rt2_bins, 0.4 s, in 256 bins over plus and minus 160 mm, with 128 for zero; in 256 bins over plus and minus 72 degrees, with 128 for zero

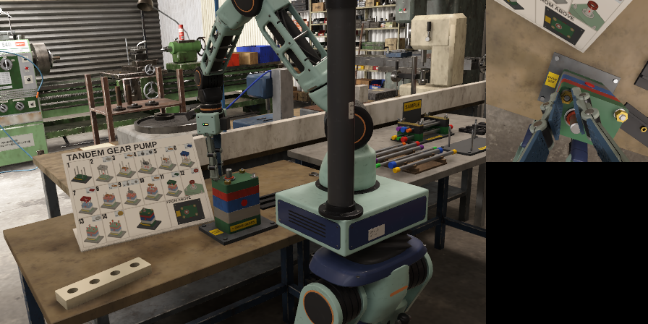R 465 101 193, -1 -1 -100, 59 -81 0, 18. Base. Camera -723 800 608, 80 -54 -27, -57 -82 -5

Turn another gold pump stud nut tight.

0 128 128 129 128 128 196 197 128 128 128
